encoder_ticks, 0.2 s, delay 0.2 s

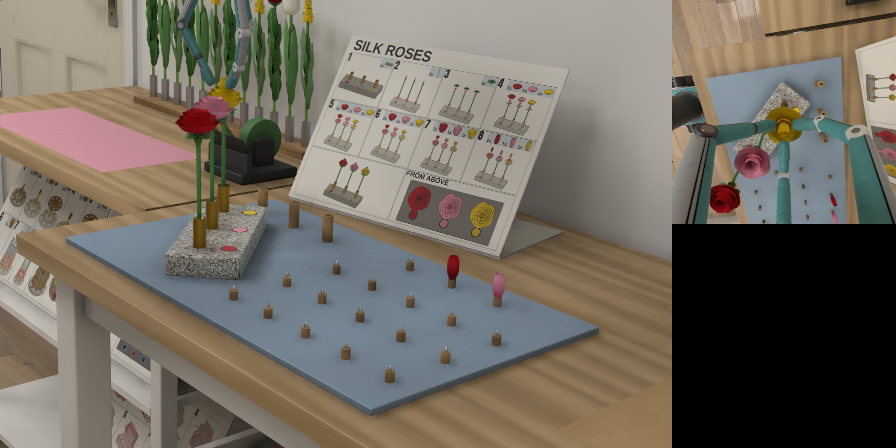R joints 97 16 -83 69 -89 100 -87, 593 24 238, 0 0 -100, 77 -63 0, 25, tips 0 -18 199, 17 10 199, -17 9 199. Torso joints 349. Base. Camera -320 -1257 515, 64 71 -30, 76 -65 5
3150,2227,1106,2835,1034,3181,1058,25,0,-18,199,17,10,199,-17,9,199,349,0,0,2048

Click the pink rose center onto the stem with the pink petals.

3170,2238,1115,2831,1046,3202,1046,26,0,-19,199,17,9,199,-17,9,200,349,0,0,2048
